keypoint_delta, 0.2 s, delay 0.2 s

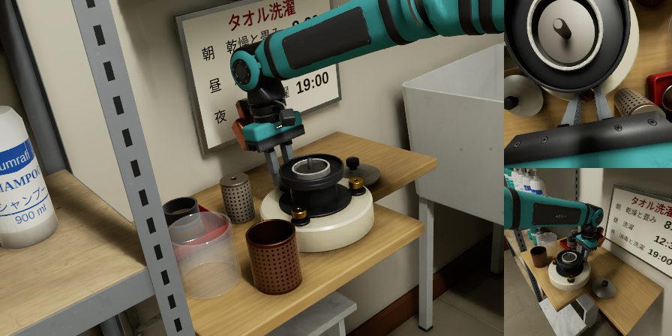R -6 445 951, 8 99 -12, -81 0 -58, 23. Camera 518, -6 40 91, 99 16 0

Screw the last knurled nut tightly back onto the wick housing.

R518500504472500461474500526
